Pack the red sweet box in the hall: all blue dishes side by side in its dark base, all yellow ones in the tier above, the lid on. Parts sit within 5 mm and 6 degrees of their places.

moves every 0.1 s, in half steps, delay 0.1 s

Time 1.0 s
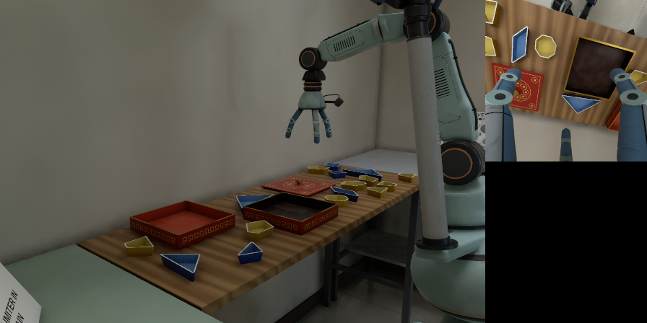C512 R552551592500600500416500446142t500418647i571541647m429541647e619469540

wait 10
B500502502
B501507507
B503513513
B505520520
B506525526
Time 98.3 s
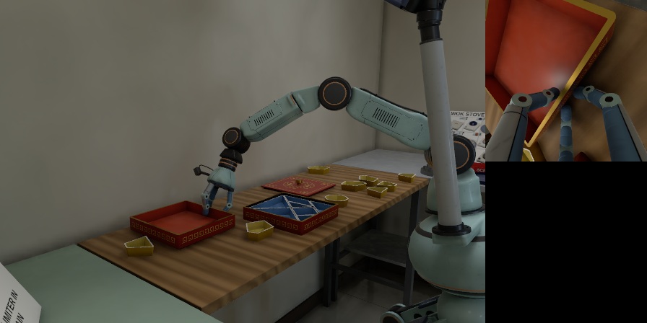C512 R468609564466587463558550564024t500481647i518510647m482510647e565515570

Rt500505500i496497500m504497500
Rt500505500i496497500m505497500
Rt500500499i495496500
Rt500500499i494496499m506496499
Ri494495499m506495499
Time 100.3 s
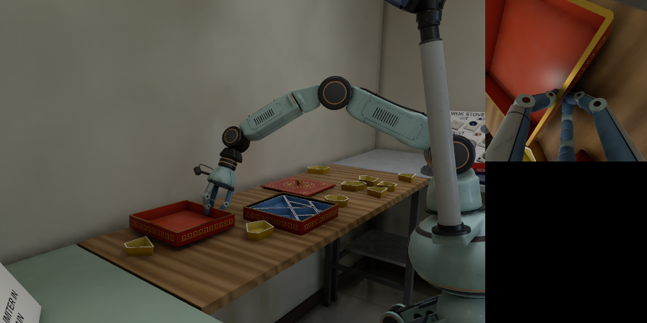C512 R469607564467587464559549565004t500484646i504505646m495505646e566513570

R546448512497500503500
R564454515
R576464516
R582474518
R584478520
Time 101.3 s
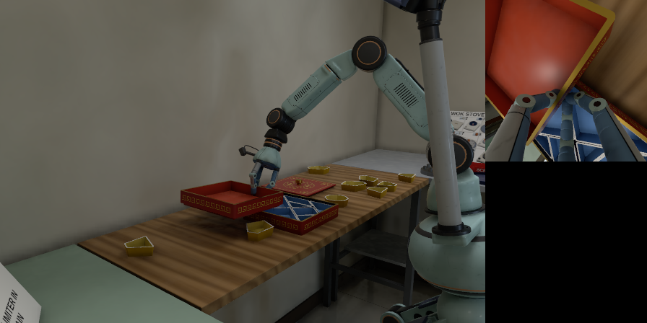C512 R509594573467587463558549565004t500484646i504505646m495505646e594484572

R586496519
R586496519
R582496518
R572498517
R560500514
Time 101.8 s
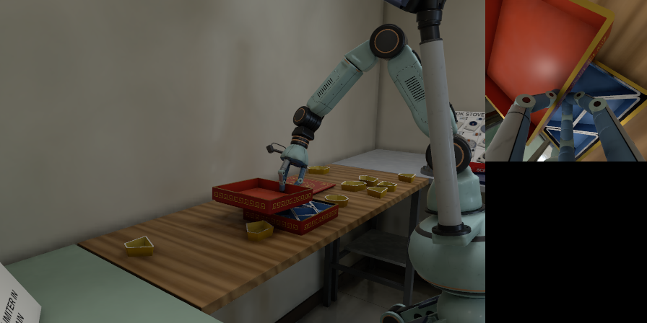C512 R532593578467587463558549565004t500484646i504505646m495505646e607476572

R547498511
R531498506
R515498504
R504498501498498501500
hold
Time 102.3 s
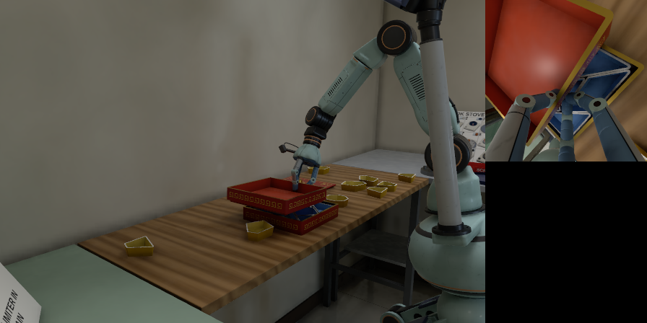C512 R539593579467587463558549565004t500484646i504505646m495505646e611474571

hold
R507498506
R517498513498500499500
R529498524501498498500
R537498531501498496500
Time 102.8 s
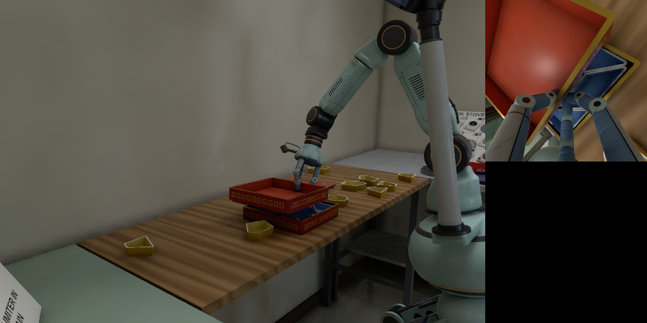C512 R543593582469588464558548566004t500484646i504505646m495505646e612474572

R541500532502498494500
R539500531503498495500
R531500525503498497500
R519500515501498498500
R510508509
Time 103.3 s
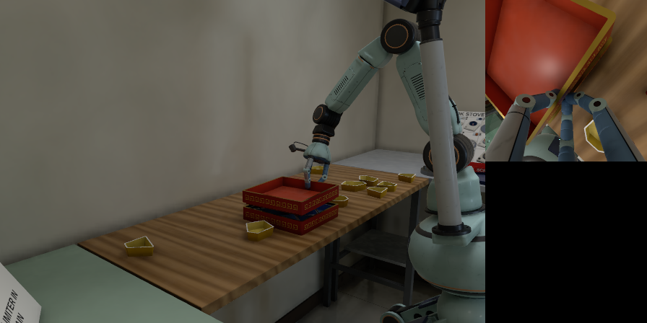C512 R552594590475591467559542569004t500484646i504505646m495505645e615473572

R501514502
R498510499498502501500
R496504499
R496502499499502504500
R496502499
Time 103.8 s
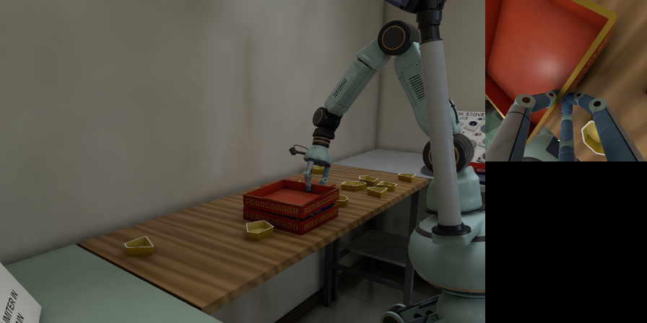C512 R552597590474591467560542569004t500484646i504505646m495505645e613474574

R500504500499502504500
R500508500498502506500
R500508500
R502506501
R502504501497498503500
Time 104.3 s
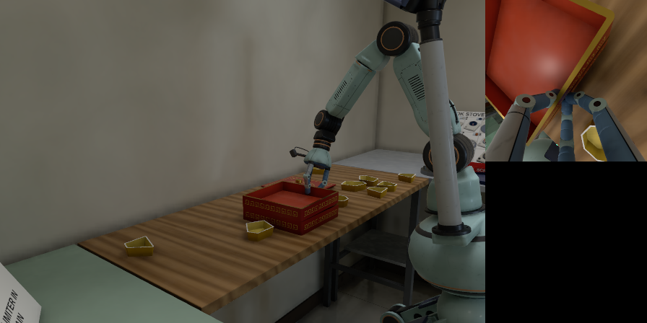C512 R552599590472591468560542568004t500484646i504505646m495505645e612475574

R502504501
hold
hold
hold
R500500500501500498500t500524485i475483476m525484477
Rt500510493i491492490m509493490
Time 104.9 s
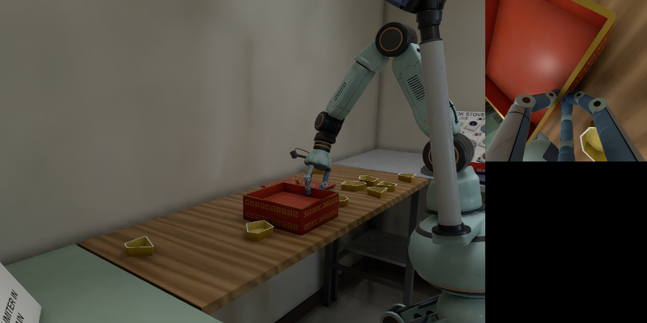C512 R552600590472590468559543569003t500484646i504505646m495505645e612475575

R500500500499500502500t500494499i512505500m489505500
Rt500487501i520509502m481510502
R500498500t500486501i519509503
Rt500491501
Rt500498500
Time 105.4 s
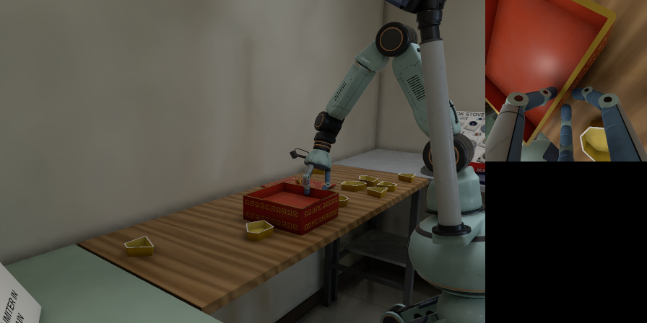C512 R552600590472591468559542569036t500472647i522512647m478513647e612475575

hold
R500494500m499500500
R500484500
R500474500t500511500i495497500m505497500
R500466500
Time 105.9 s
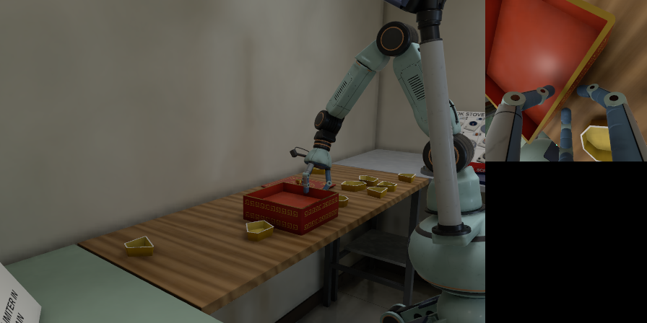C512 R552598590472590468559543569041t500472647i525514647m476514647e614474573

R510462511501498498500t500505500i495497500m505497500
R525460531502492499500t500503500i495497500m505497500
R543468555503486497500t500502499i497499499m503498499
R560484576505480495500t500509497i491495496m509495496
R568498587505478495500t500503499i496498498m504498498
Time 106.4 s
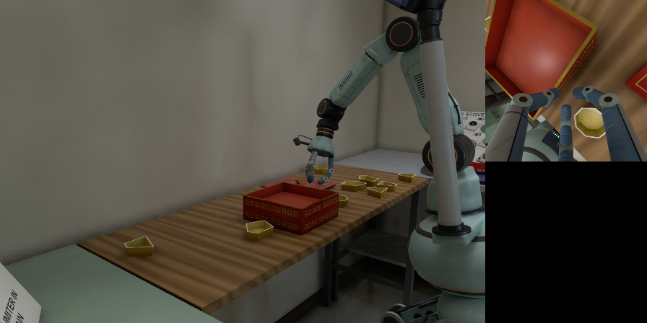C512 R559588599476591468554540574023t500482646i517510646m483510647e619472572

R573502592505476495500t500505498i492495497m508495497
R573502592507476496500t500496502i502501502m498501502
R574502594508476494500m497502502
R573502592508476494500
R573502592507476496500
